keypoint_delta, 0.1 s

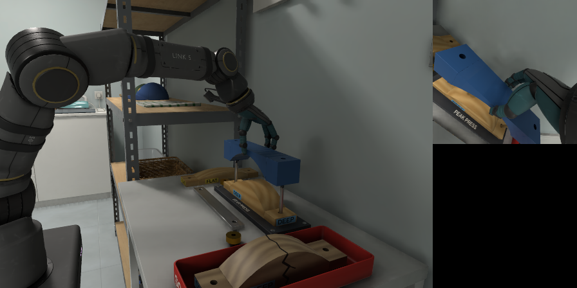R 96 150 663, -1 100 0, 92 1 40, 50, tips 13 9 105, 17 71 105, 4 72 105. Base. Camera 1118, 0 20 98, 100 -1 0

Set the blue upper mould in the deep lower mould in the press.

R500502500513501507486501495t503538488i499475495m500485496 B500500500
